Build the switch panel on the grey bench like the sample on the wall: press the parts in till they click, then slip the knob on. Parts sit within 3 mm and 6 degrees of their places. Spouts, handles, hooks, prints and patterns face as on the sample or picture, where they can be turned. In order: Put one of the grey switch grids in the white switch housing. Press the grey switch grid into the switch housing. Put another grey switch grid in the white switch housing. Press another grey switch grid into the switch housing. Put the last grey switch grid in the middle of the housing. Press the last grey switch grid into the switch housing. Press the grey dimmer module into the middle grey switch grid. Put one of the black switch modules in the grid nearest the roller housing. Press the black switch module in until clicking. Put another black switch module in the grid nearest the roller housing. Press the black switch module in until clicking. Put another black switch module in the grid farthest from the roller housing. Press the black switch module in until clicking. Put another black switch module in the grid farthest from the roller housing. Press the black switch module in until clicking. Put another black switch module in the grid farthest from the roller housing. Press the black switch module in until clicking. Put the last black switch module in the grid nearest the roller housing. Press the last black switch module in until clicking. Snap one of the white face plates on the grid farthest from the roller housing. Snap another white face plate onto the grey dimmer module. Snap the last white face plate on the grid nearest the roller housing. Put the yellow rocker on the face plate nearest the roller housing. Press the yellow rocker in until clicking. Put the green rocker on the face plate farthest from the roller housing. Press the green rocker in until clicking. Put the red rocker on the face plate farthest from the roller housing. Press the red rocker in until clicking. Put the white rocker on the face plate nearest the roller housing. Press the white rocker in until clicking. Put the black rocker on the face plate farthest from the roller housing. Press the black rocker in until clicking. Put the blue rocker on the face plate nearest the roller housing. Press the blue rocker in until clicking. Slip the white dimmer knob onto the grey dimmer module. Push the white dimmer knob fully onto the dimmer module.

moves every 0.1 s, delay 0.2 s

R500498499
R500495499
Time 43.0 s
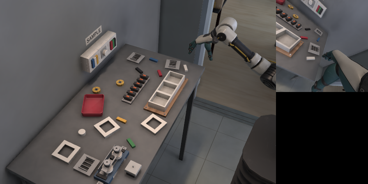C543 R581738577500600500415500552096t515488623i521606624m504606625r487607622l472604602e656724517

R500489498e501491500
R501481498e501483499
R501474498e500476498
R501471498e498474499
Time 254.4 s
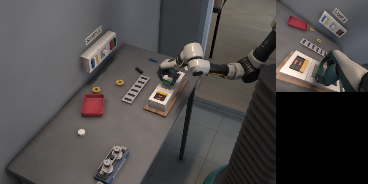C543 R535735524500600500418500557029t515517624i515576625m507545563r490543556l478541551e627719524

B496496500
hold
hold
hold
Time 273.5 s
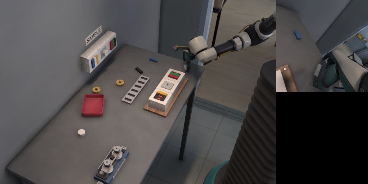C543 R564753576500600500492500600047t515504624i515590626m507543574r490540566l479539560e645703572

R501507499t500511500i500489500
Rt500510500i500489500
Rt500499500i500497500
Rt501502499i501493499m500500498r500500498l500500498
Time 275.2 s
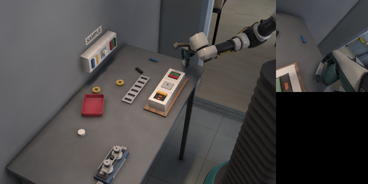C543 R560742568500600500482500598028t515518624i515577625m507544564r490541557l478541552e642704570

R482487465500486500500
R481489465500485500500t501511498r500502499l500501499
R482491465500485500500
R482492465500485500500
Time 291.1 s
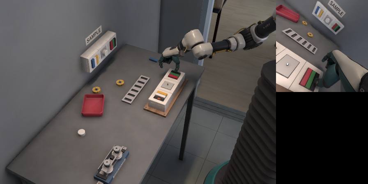C543 R538740552500600499411500545042t515508624i515585625m507544574r490541565l479540559e636705567

hold
hold
R504506500t500491501i500511500
R503497502t500489501
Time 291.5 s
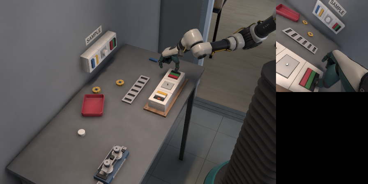C543 R538740552502600499411502545042t515507624i515585625m507544574r490540566l479540559e635705567

R498490509t499485500
R493485518
R488489529501501502500t500499500
R484498538501502501500t500503500
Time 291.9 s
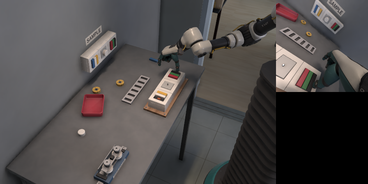C543 R537738557501600500411501545061t515494624i515596625m507544574r490540566l479540559e634700573

R481506544
R480510544500502500500
R480513544
R481516541500502501500
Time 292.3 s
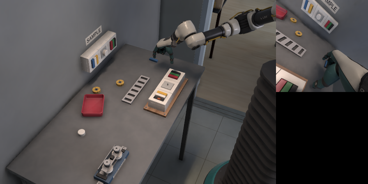C543 R530740574501600500412501547058t515497625i515596625m507544574r490540566l479540559e631690581

R484518537
R487520531501501501500
R491518521
R495514511
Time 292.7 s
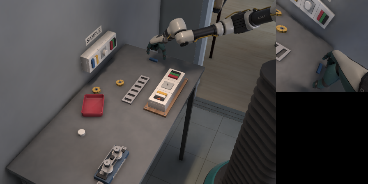C543 R523746589500600500413501549058t515497625i515596625m507544574r490540566l479540559e627691579

R498507504
hold
hold
hold
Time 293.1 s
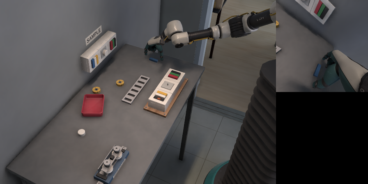C543 R521752594500600500413500549058t515497625i515596625m507544574r490540566l479540559e623694575

hold
hold
R501498499
R502498499
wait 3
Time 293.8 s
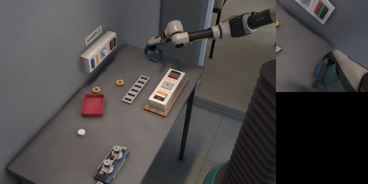C543 R521752594500600500413500549058t515497625i515596625m507544574r490540566l479540559e624694575

R500504499t500511500i500488500
R500509499
R500512498t500511500i500489500
R500510499t500510500i500488500
R501506499t500510500i500488500
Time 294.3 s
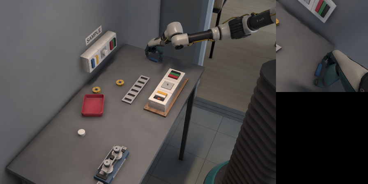C543 R521754594500600500413500549043t515507625i515585625m507544574r490540566l479540559e623695574

Rt500509500i500489500
Rt500509500i500494500
Rt500501499i501496499
Rt501505499i502491498m500500497r500500498l500500498
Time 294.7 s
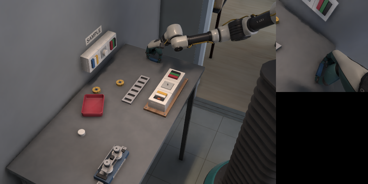C543 R521757594500600500413499549030t515515625i514575626m507544574r490540566l479540559e623697572

Rt501507499i502489498r500500497
Rm500500497r500500497l500500497
Rt501511499i501489499m500500497r500500497
Rm500500497r500500497l501501498
R501495496m500500497r500500497l501501498
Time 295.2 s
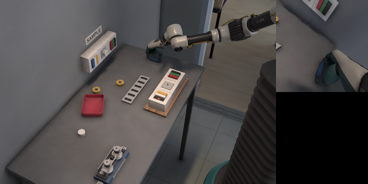C543 R521757594500600500413500549030t515514624i515573625m507544571r490540563l479540556e623697572

R501486491
R500478481t500511499m500500497r500501497l500500498
R501475466
R502476454i501490498m500500497r500501498l500500498
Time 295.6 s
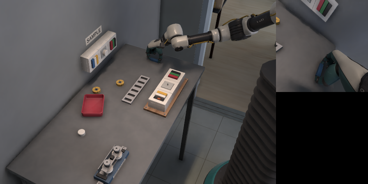C543 R521755592500600500413500549030t515514624i515573626m507544568r490540560l479541554e623696572

R502478448500499499500
R501481447t501511499m500501498r499501499l500501499
R501484446
R502486446500499500500
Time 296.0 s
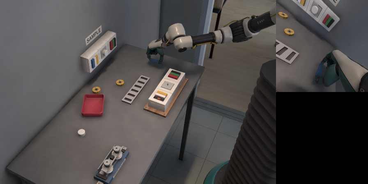C543 R522746576500600501413500549030t515514624i515573626m507544564r490541557l479541552e624699570

R502486446r500501499l500501499
R502487445499499500500
R501488445500498500500
R501490445
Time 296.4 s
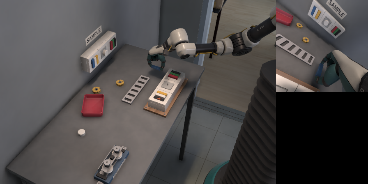C543 R522740554500600501412500548030t515514624i515573626m507545563r490542557l478542551e622708555

R502491445500499500500
R502493445
R502494445500499500500
R502497446
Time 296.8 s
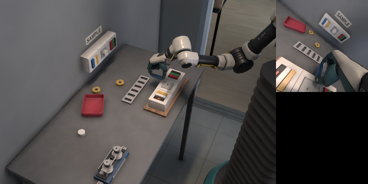C543 R522736531500600501412500547030t515514624i515573626m507545563r490543556l478542551e619715532

R502500449500499500500
R502503459
R502507473499499500500
R501507487
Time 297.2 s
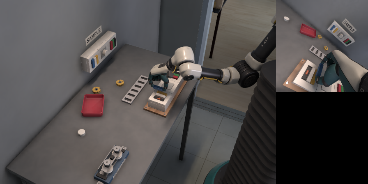C543 R522735509500600501411500546030t515514624i515573626m507545563r490543556l478542551e619715509

R501504495
R502500499500500500500
hold
R501498499
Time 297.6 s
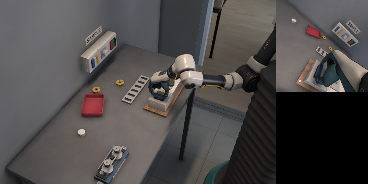C543 R523738502500600500411500545030t515514624i515573626m507545563r490543556l478542551e620715503

hold
hold
hold
hold
